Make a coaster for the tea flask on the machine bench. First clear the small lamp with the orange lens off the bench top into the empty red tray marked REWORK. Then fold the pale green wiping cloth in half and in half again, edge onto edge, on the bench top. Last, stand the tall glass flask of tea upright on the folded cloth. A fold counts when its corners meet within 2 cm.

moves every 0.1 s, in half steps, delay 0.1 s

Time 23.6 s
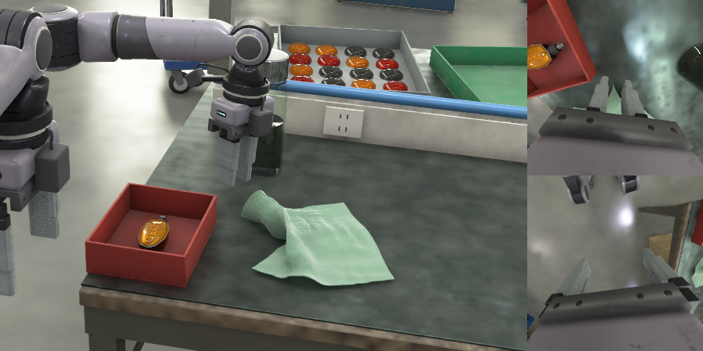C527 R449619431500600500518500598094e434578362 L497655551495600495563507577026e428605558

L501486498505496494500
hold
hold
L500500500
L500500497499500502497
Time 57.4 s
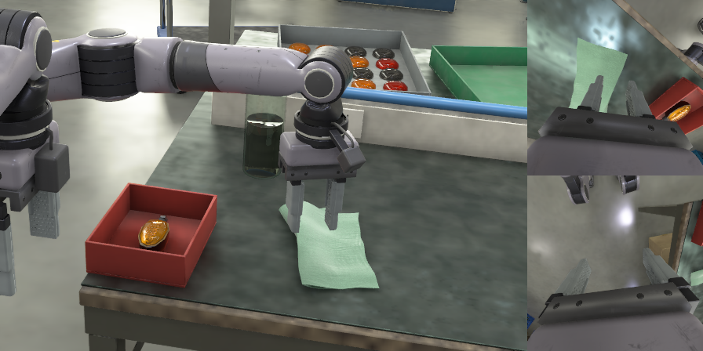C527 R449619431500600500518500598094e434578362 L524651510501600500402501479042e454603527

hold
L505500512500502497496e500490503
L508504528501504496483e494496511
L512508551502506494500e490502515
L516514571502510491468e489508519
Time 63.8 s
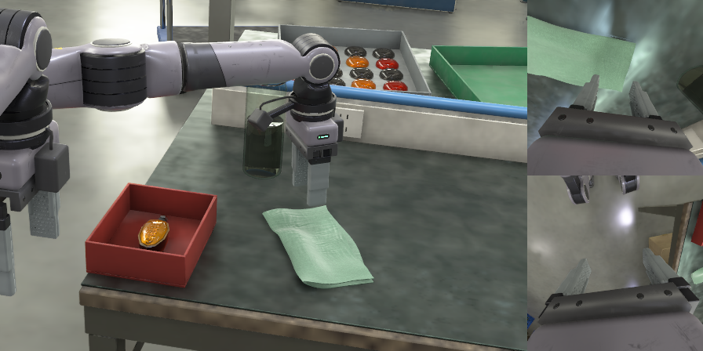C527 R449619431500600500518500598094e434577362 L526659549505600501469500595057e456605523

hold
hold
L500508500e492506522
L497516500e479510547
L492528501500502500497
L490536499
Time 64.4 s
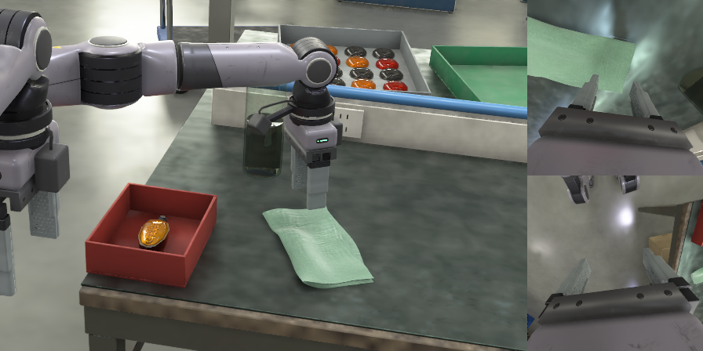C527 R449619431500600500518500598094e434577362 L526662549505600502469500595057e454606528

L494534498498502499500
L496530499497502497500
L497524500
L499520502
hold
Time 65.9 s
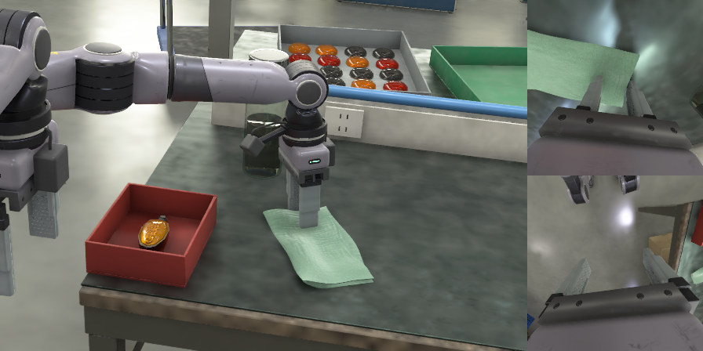C527 R449619430500600500518500598094e434577362 L525670548507600498471504595043e451610534

L503508497500500500500
L503508497
hold
L501508496500502500495
hold
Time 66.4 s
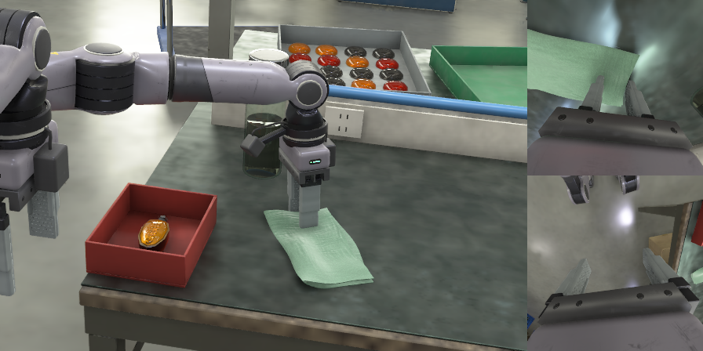C527 R449619430500600500518500598094e434577362 L525670547507600498470504595037e451610533

L503508497500500500495
hold
L502510494500500500495
L504510493
L505508488497502500495
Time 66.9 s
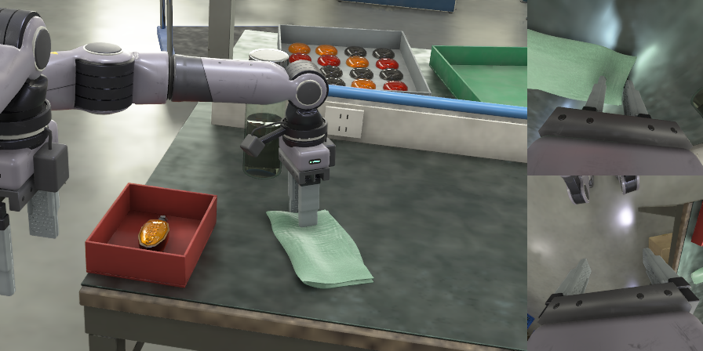C527 R449619430500600500518500598094e434577362 L525670547507600497470505595033e450611534

L506508487494502498500
L507508485493500496495
L506508484490500497500
L507508482488502495495
L507508480490502497500
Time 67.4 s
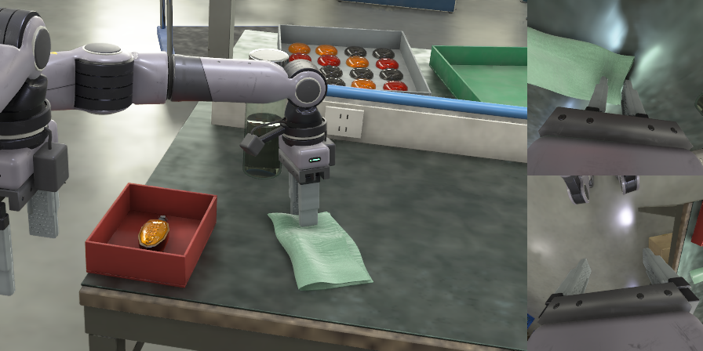C527 R449619431500600500518500598094e434577362 L525670546508599493470510595025e450611534

L507508480491500498495
L508508478
L507506482496500499495
L507504485
L505500491498502499495
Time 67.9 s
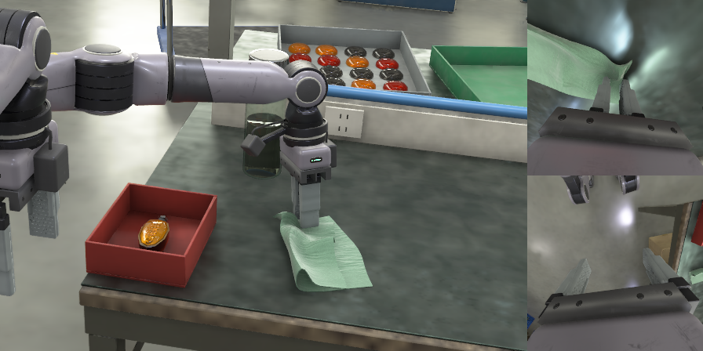C527 R449619431500600500518500598094e434577362 L526669544509599489471513595020e450611534

L502498494
L501496498498500499495
L500498500
L500500500500500500497
hold
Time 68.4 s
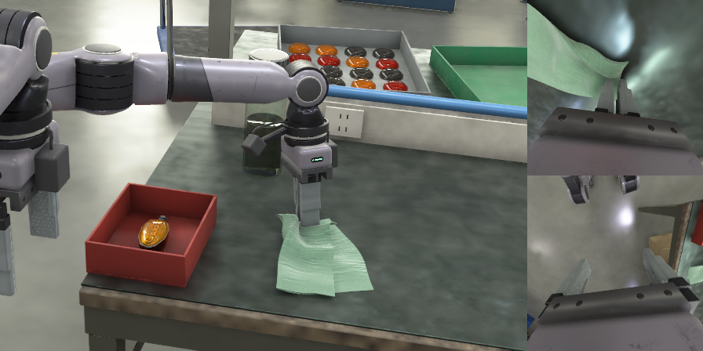C527 R449619431500600500518500598094e434577362 L526669543510599488471514595009e450611534

L500502500500500500497
hold
hold
hold
L496504507500496500500
L493502515502494501500
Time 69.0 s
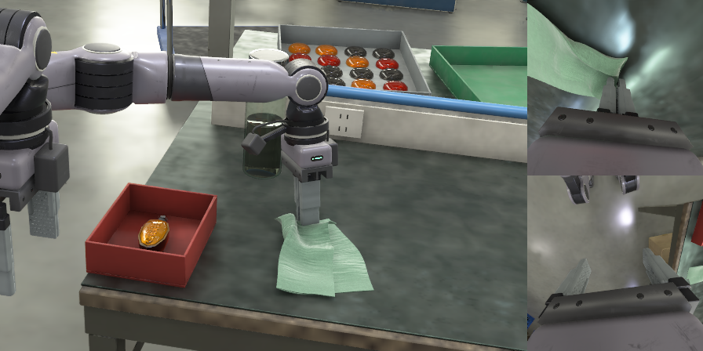C527 R449619431500600500518500598094e434577362 L526668543510599488471514595007e450611534

L488500524502490501497
L488498527500488500500
L486498530500488500500
L484498526500488500505
L479496522500486500500
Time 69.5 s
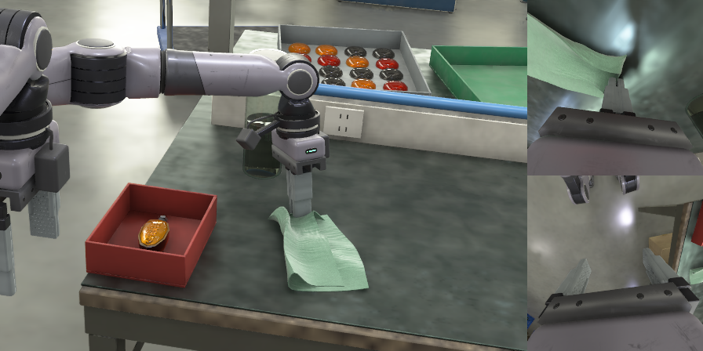C527 R449619431500600500518500598094e434577362 L523668549511599489462514592002e447611539

L477498518500486500500
L479498513500488500500
L482500509499490502500
L489500504499494502500
hold
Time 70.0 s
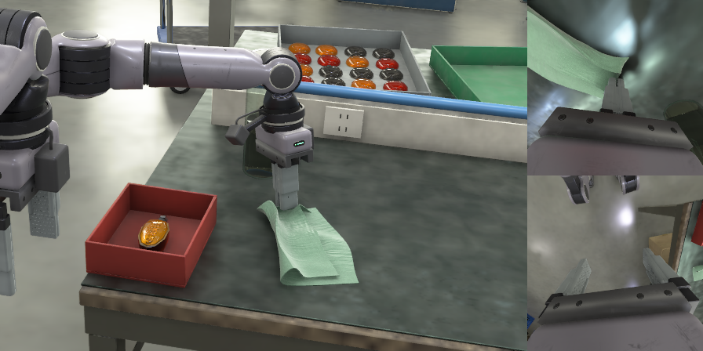C527 R449619431500600500518500598094e434577362 L518668553512599490453514587002e440611547

hold
hold
L502500501500502500500
L504500501500508500500
L510502501500514500500
L513502500500518500500
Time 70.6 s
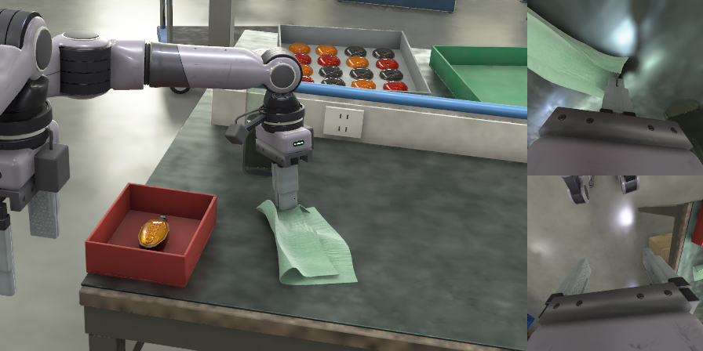C527 R449619431500600500518500598094e434577362 L518668553511599490456514588002e441611547

L510502501501516498500
L507500501501510498510
L504500501500504500507
hold
hold
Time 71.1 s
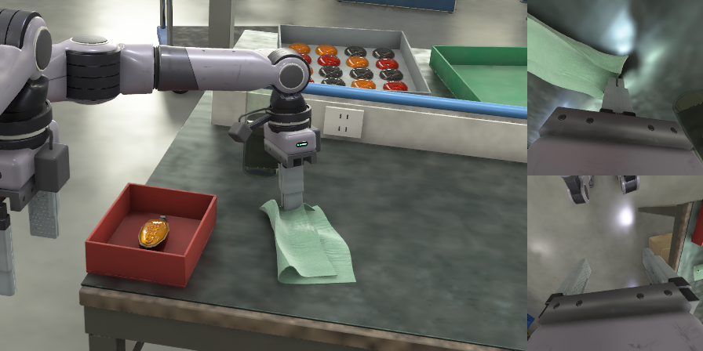C527 R449619431500600500518500598094e434577362 L520668553510599489464514592003e444611543

hold
hold
L499500502500500500508
hold
hold
hold
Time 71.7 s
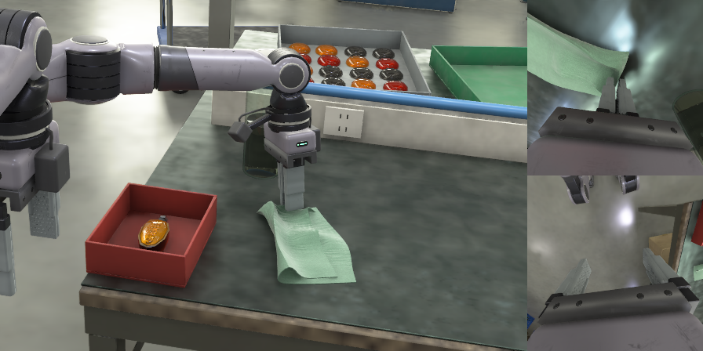C527 R449619431500600500518500598094e434577362 L520668553510599489464514592008e444611543

hold
L500492500
L498480499
L497464495502502501500
L493456486503504503495e490474512
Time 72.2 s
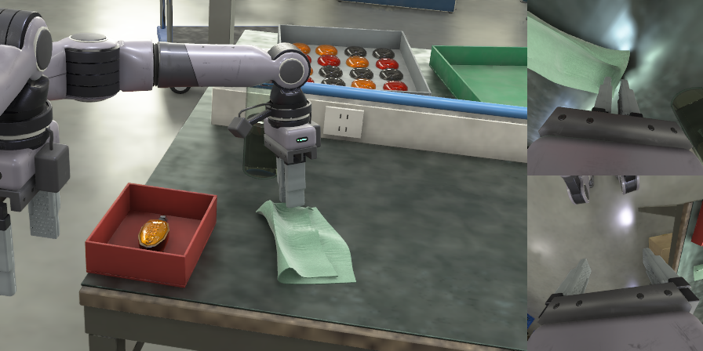C527 R449619431500600500518500598094e434577362 L520665553510599489464514592016e444610543

L491466461506510505500
L487482440511514509500
L489494431514516512500
L491498438512516510497
L494500454508512506500
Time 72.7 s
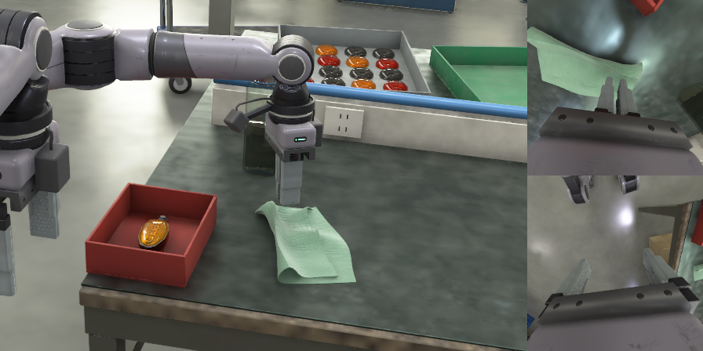C527 R449619431500600500518500598094e434577362 L517659541503600497474503596006e443606545

L496500471505506504497
hold
L498500496502502501500
L500500500
hold
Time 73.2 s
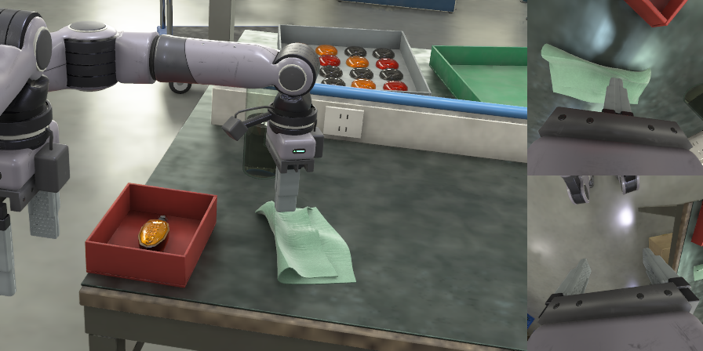C527 R449619431500600500518500598094e434577362 L516659535500600501478499598000e444606543

hold
L503508503
L506518505
L509530508
L512536510
L512536510
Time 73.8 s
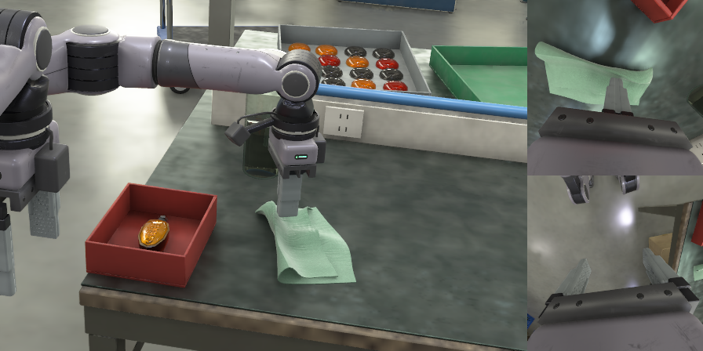C527 R449619431500600500518500598094e434577362 L518662536500600501479499598000e445607542

L512530505
L509524502
L510518501
L512512502
L514506502500500497500
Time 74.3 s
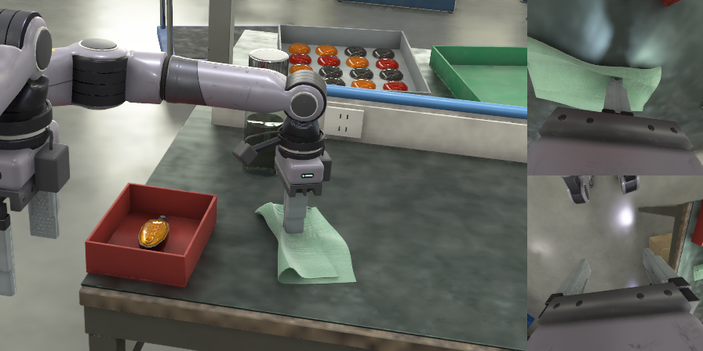C527 R449619431500600500518500598094e434577362 L521670538500600500479500598000e448610537

L517506501
L520506501501500496500
L520506501
L517506501503500497500
hold
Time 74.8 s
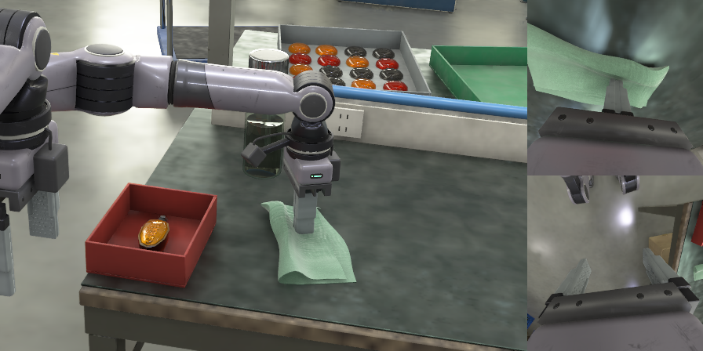C527 R449619430500600500518500598094e434577362 L525670538502600501479500598000e452611532

hold
hold
hold
L502496501
L502484501500500500507
L496466505
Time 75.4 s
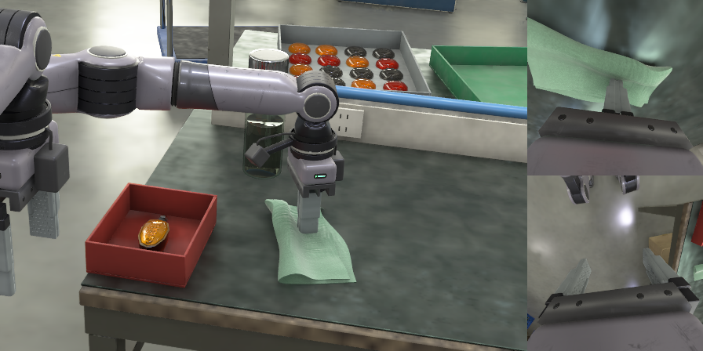C527 R449619431500600500518500598094e434577362 L526669538503600502479499598000e452610531

L488454511500498500540
L477458528499496502540
L471470538496494505540
L473482535498496506528
L482490524
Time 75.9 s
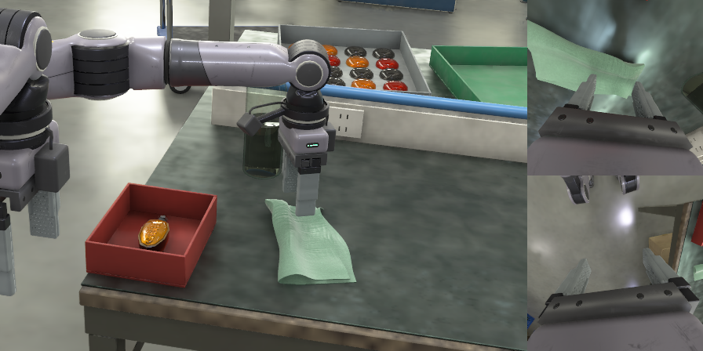C527 R449619431500600500518500598094e434577362 L521660544501600500476500597068e449607537

L491496514
L498498506500498500500
hold
hold
L500510500500498500500
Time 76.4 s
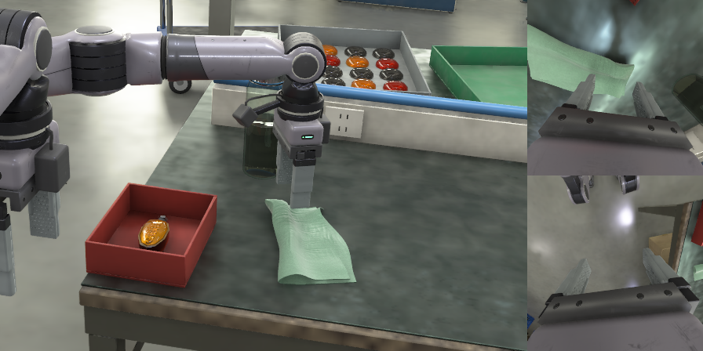C527 R449619431500600500518500598094e434577362 L520659546500600500475500597068e448606539

L502520501500494500503e504498498
L503532500500490500500e501506496
L503536500498490499500
L502540501497492500500
L502534501
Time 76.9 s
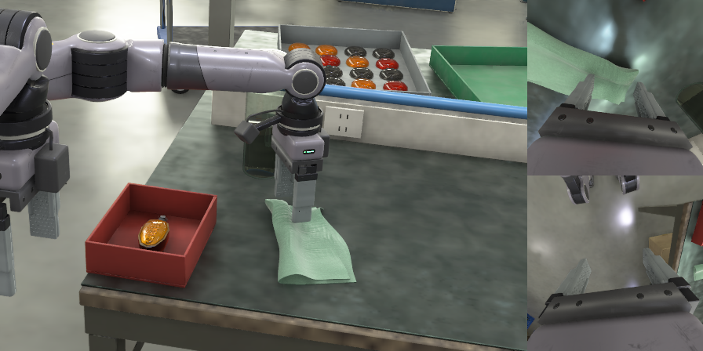C527 R449619431500600500518500598094e434578362 L520666546500600500469500595071e448608538

L501526498500498500500
L500520500498498499500
L502512501
hold
hold
